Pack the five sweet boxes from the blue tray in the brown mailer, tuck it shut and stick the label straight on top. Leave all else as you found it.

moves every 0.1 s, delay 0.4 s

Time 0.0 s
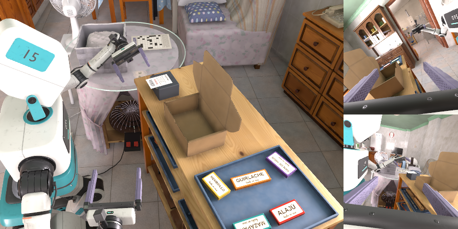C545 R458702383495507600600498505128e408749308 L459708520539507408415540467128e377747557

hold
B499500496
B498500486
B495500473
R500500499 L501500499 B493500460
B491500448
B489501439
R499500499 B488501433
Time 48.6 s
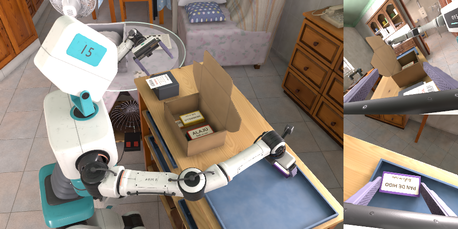C545 R612748424541587529559500419109e519703372 L487708534551507414420540456128e401746560

R500496500 L514498503500492508500
R500488500 L519498504501489511500
R495477500 L521498505501488512500
R486468497 L522498506500488512500
R475468493500501500500 L521498505500488512500
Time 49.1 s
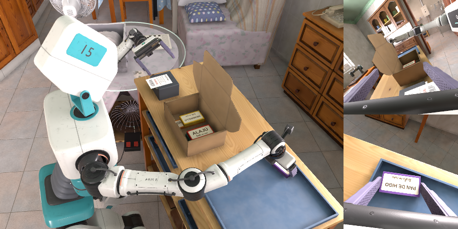C545 R612748424541587529559500419109e519703372 L490707535554509417420537452128e401746560

R464480489500502500500 L520497505501488511500
R456490487500502501500 L519498505501489510500
R451492486501502501500 L520498505500488511500
R448491486501502501500 L521498506500487512500
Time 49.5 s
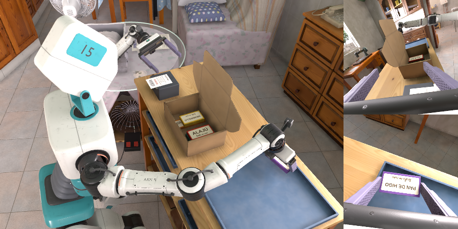C545 R608737423541586529558500419109e518699370 L499707538565521427424522439128e400740563

R447491486500502501500 L520498506501488512500
R448492487500502502500 L519498506501488511500
R448492488500503502500e480498472 L516499505501490509500
R447489491500503501500e481494477 L511499503500493506500
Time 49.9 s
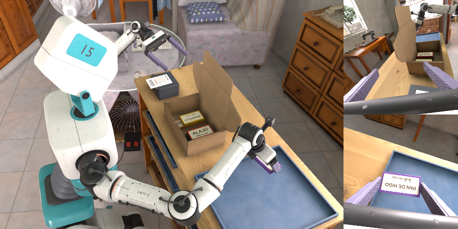C545 R589732417543586528555499417109e512698349 L508706540572534440434510426128e403733565

R448487501500503501500e488494487 L505499502500496503500
R452487513500503502500
R461486528
R469487541500502501500
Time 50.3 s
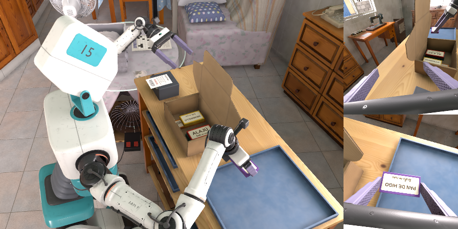C545 R566728411544586526552500414109e503699334 L516705542575546452445501416128e410726566

R476491548500503501500
R480495550500503500500
R482497551500502500500e517481546
R482498552500502500500e513481547
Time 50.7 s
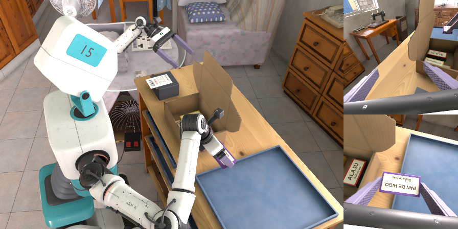C545 R547722419544586524548500412109e502695334 L517705542575547453447500415128e412724566

R483499552501502500500e510484549
R484501551501502500500e507487550
R484503551501502500500
R486508549501502499500 L500500500
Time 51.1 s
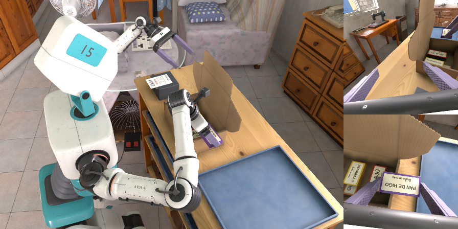C545 R537720441545587522544499410109e510686353 L517705542575547454447500415128e411724566

R491523538
R497536526500501500500
R502537513
R503531504
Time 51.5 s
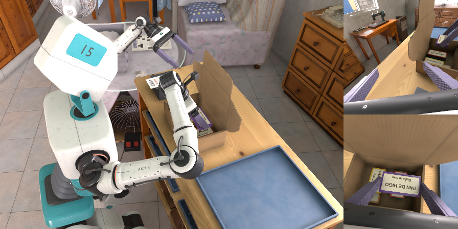C545 R530721464546587520541500409109e513680376 L517705542575547454447500415128e411724566

R501523500
R501515499
R500507500
hold
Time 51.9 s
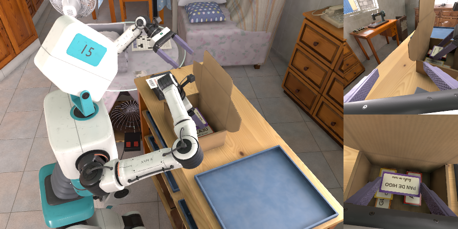C545 R529735474546587519539499408109e515684388 L517705543575547453447500415128e411724566

hold
hold
R500500500500500500514
hold
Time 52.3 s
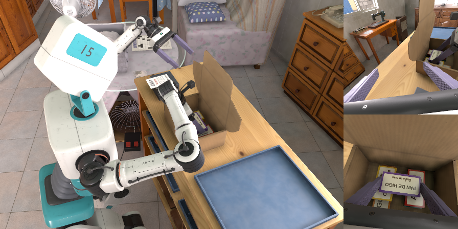C545 R529741474546587519539500408109e516688388 L517705542575547453447500415128e411724566

hold
hold
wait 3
R499494499
R498486499
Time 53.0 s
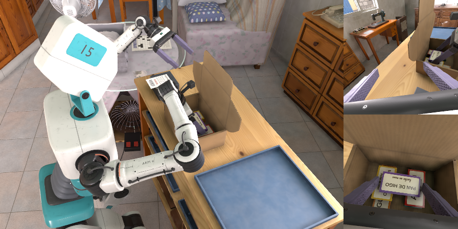C545 R529741474546587519539500408123e516688388 L517705542575547453447500415128e411724566

R497473498
R496461497500499500500
R498457489501495500500
R504460478501490499500
R511470470501486499500
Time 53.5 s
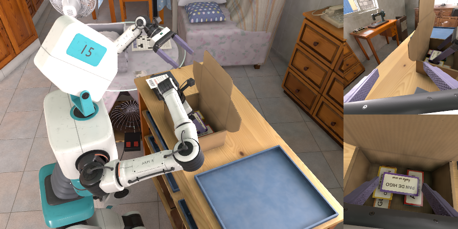C545 R528736474546587519539500408123e515687388 L517705542575547453447500415128e411724566

R514482466501483500500e498507450
R515490465501481500500
R515490464501481499500
R514490464501482499500 L501499499501501501500
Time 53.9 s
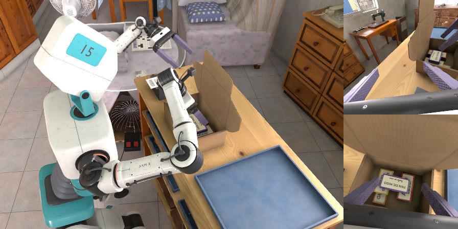C545 R529718467545586526549501413123e514681381 L517705542575547453447500415128e411724566

R514490464501482499500 L502498497502503503500
R515491464501482500500 L504497493504505505500
R515491464501482500500 L505495491506506506500
R515490465501481499500 L506494490507507507500
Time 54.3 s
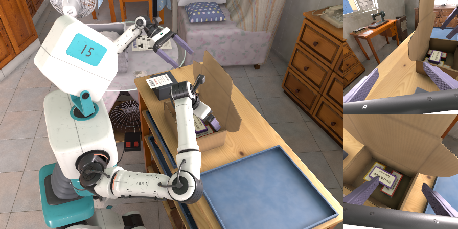C545 R536713451536585539572501430123e512686359 L517705542575547453447500415128e411724566

R515490466501481499500 L505494490507508507500
R517490472501482499500 L505494490507508507500
R518490480501482499500 L506494490507507507500
R521489491500482499500 L506494490507507507500
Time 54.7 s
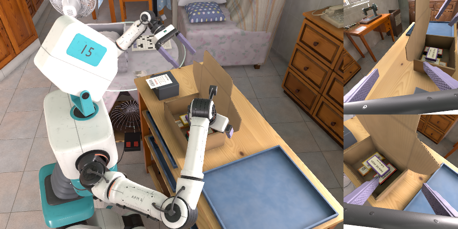C545 R543709435524584549588502453123e508693343 L519703539567556451440501420128e419720565

R524488500500482499500 L505494490507508508500
R526487508501482498500 L505494491507508507500
R527487514501483498500 L505494491507507506500e517471483
R524489517501486498500 L504494493506506506500e512472483
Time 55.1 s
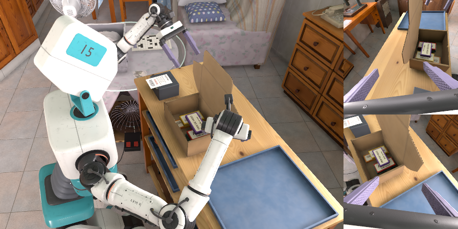C545 R550704424510582556598502480123e506696340 L521700535554568450431502428128e431709560

R518492515500490499500 L503495495504504504500e509478487
R512495509499494499500 L502497496503502502500e506487492
R506498505 L501499499502501501500e502494496
hold
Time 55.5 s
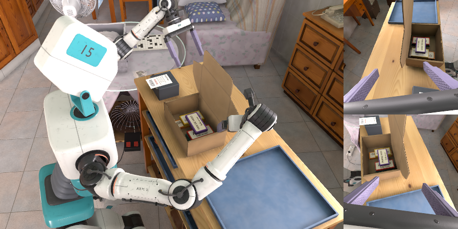C545 R562698428494581559600501508123e513690356 L523698531540578452422501437128e441697553

R501500500500500499500
hold
hold
R498502505499498500460 L502502495501502500460
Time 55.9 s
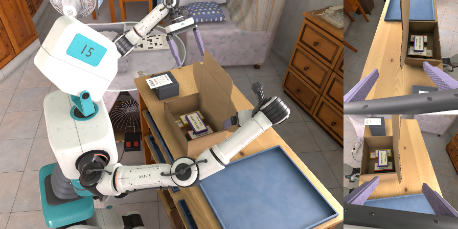C545 R566697432490581558599501516123e514684370 L524697530535581453420500440128e444690548

R495504511498496500460 L504504489502504501460
R492507517496494499460 L506507483503507502460e508493489
R491509519496492499500 L507508480503508502460e510492487
R492507517497493499500 L507507483502506502460
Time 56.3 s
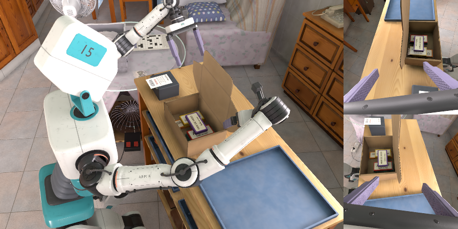C545 R566697432490581558599500517123e514684370 L524697529535581453420500440128e444690548

R495505512498495499460 L505505488502505501460
R498502506499498500460 L502502493501503500460
R499500502499499500460 L500501498500501500460
R500500500500500500460 L500501500500500500460
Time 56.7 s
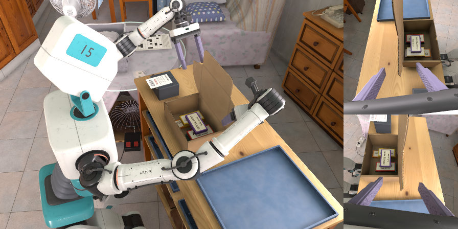C545 R562700439486584553596500527091e514683376 L527700522528584453414500449088e448688544

R500500500500500500460
hold
hold
hold
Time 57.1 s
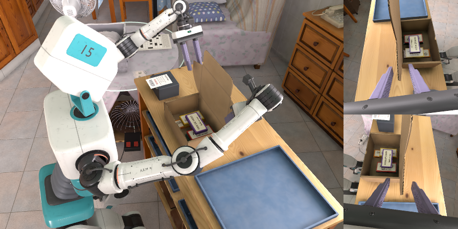C545 R561701442484585550595500530051e514683379 L528701520526585453412500452034e450687541

hold
R500500500500500500497 L500500500500500500497
hold
R500500500500500500497
hold
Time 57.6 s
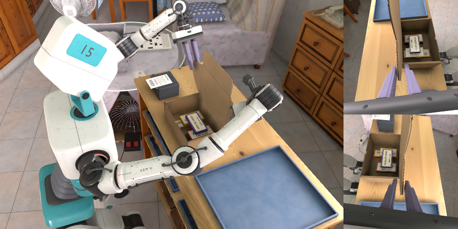C545 R561701441484585550595500530022e514683379 L528701520526585454412500452023e450687541

R500500500500500500497 L500499500500500500497
hold
R500500500500500500497 L500500500500500500497
hold
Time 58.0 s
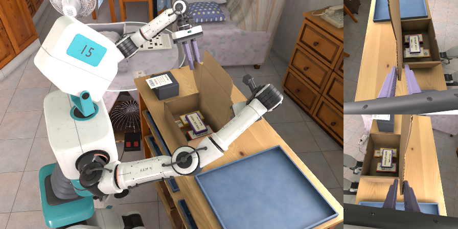C545 R561701441484585550595500530016e514683379 L528701520526585454412500452020e450687541

R500500500500500500497 L500500500500500500497
L500500500
R500500500500500500497 L500500500500500500497
hold
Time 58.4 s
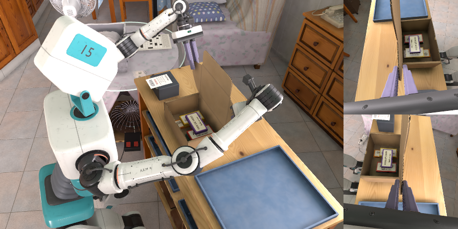C545 R561701441484585550595500530009e514683379 L528701520526585454412500452014e450687541

L500500500500500500497
hold
R499500500500503500500 L499500499500497500500
R497500499500508500507 L497500498500492500500
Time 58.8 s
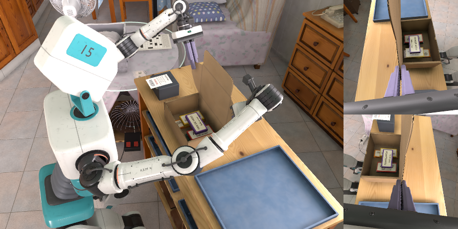C545 R561701441484585550595500530002e514683379 L528701520526585454412500452006e450687541

R494500498500513500500 L494500496500487500500
R491500498500517500500 L492500495500484500507
R490500499500519500500 L492500494500482500500
R491500500500519501500e494503473 L493500494500482501500
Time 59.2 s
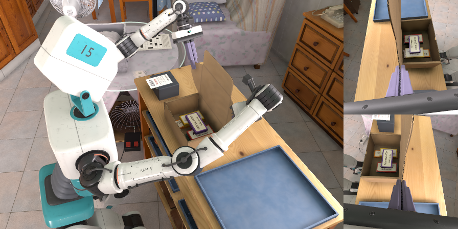C545 R561701441485585551596500529002e515683378 L527701519526585454413500450002e449688542

R491500500500518501500 L494500493500482501500
R491500501500518501500 L495500493500481501500
R491500501500518501500 L495500492500481501500
R491500502500518501500 L496500492500482501500
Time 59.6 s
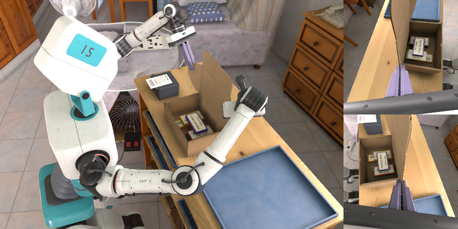C545 R557701441498585553600499505002e514688364 L525701517537584462427501431002e443693550

R492500503500518501500 L496500492500482501500
R492500504500518501500 L497500492500482501500
R492500504500519501500 L497500492500482501500
R492500505500519501500 L498500491500482501500
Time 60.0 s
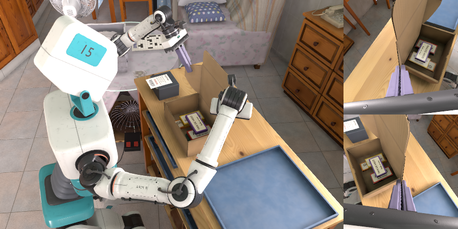C545 R554701441513585552597499476002e512688355 L522701514547584474450501413002e438693554

R493500505500518501500 L498500491500481501500
R493500505500518501500 L499500491500482501500
R493500506500518500500 L500500491500482501500
R494500507500518500500 L500500491500482501500e506482487
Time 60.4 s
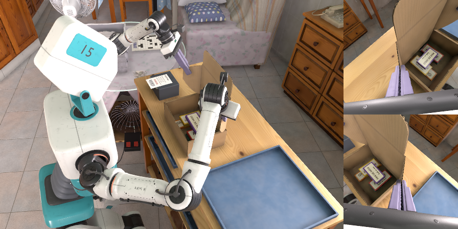C545 R550701443527584546586500449002e511686353 L521701511552584488477500403002e438691553

R494500507500518501500 L501500491500482501500e503478486
R495500507500518501500 L501500491499482501500e503476484
R494501507500518500500 L500501491499482500500e504478483
R493502507500518500500 L499502490500482500500e504478481
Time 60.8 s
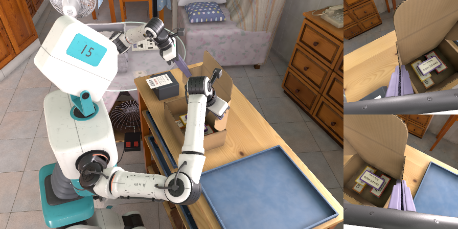C545 R547701445539585536568500427002e510682357 L521701507553584503506500400002e441686549

R489505503501514499500 L494505490500486499500e500483488
R484511497503506497500 L486511491500494496500e494494502
R480516493503501496500 L481516491501499494500
R480520493503499496507 L480519491501500495507
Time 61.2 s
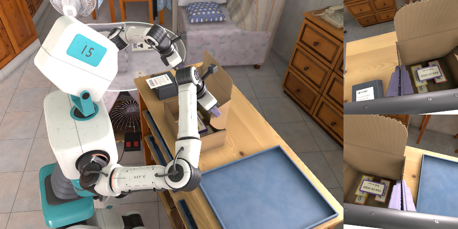C545 R545701448548584524544500410002e510677364 L521701503550584518534500406002e443676542

R482522493503499497500 L482522492500501496500
R483524494502499498500 L484524493500501496500
R485526495502499498500 L486525494500501496500
R488527496503499497500 L488527495500501496500
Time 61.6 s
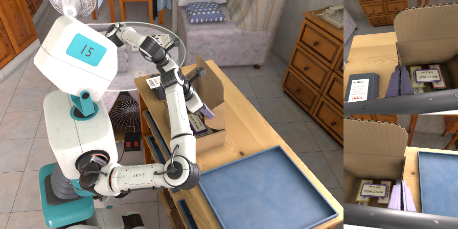C545 R539704447557579521532501405002e509676363 L516704499555579527546499411002e441672542

R491526497503499497500e500509490 L491525496500501495500
R494523498502499497500 L494522497500501496500
R496516499501499499500 L497516498
R499509500 L499508499499500501500
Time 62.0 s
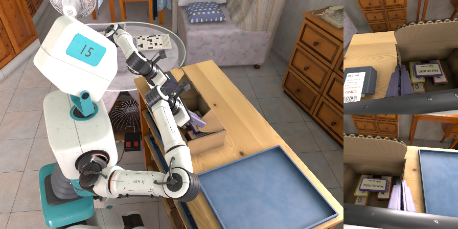C545 R531713444564573526534504406003e509681357 L509713496562573528544497410003e438675546

L501503500
hold
hold
R501502501499500502540
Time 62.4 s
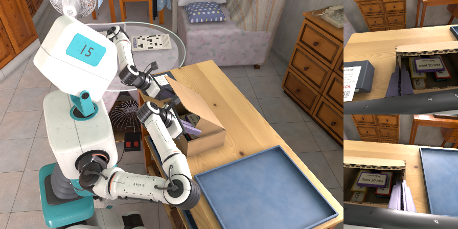C545 R528722443568567529535505406003e510684354 L506722495568567529544495410003e439678547

R501502501499500502540
R501502501500499501540
R501501501500499501540
R501501501499500501540
R501500501500500501540
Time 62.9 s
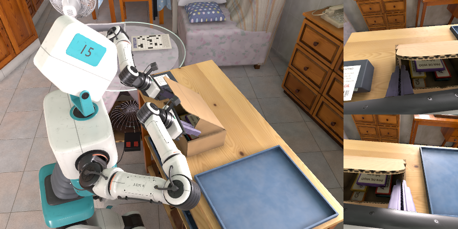C545 R528722443568567529535505406002e510684354 L506722494568568529544495410003e439679547

R501500500500500500540
R501500500500500500540
R500500500500500500540
R500500500500500500540
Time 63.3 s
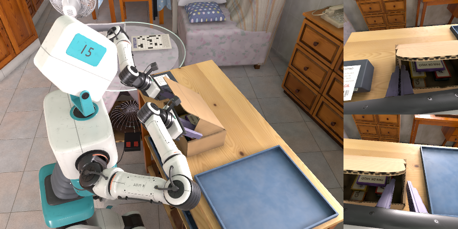C545 R528722443567568529535505406042e510684354 L506722494568568529544495410003e439679547

R501500500500500500540
R501500501500500500540
R500500500500500500540
R500500500500500500540
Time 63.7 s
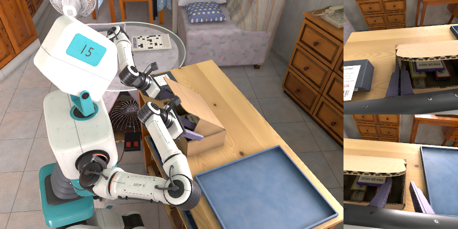C545 R528722443567568529535505406061e510684354 L506722494567568529544495410003e439679547

R501500500500500500539
hold
hold
hold
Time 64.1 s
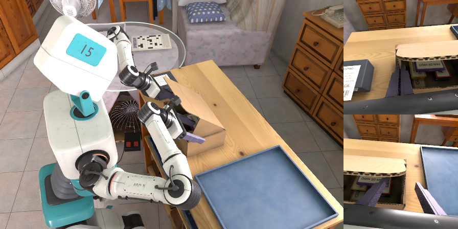C545 R528722443567568529535505406089e510684354 L506722494567568529544495410003e439679547

R497497498500499500500
R492492495500497500500
R486484490500493501500
R481476484500489501500
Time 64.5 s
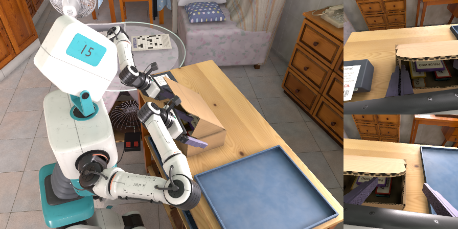C545 R528722443567568529535505406128e510684354 L506722494567568529544495410003e439679547

R489478474500487502500
R508487464500486503500
R524494461501485505500
R530495464501485506500
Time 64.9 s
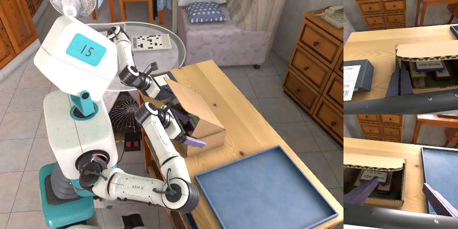C545 R525718441565568533540505409128e508684349 L506722494567568529544495410003e439679547

R535493477502485506500
R540491495504485508500
R543490508504485509500e516496515
R544489515505486509500
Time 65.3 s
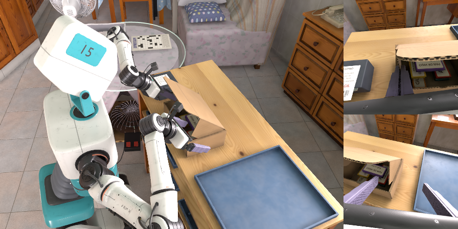C545 R527712426554571546558508419128e496695327 L506722494567568529544495410003e439679547

R543488519505487509500
R539491522504486510500
R525494531503487510500
R506499542502489510500
